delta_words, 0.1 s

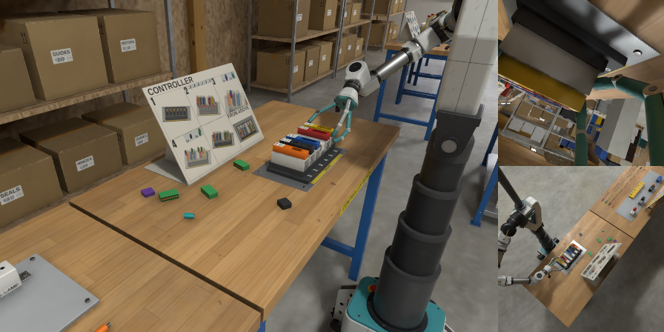R 290 475 1101, -42 57 -70, 86 -1 -52, 87, tips 0 -107 194, 13 13 198, -21 12 200. Base. Camera 1398, 1 48 88, 100 -2 0

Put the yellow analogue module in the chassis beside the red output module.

R up 1 tipright 1 close 15t500531510i499479496m510479494 B500500500
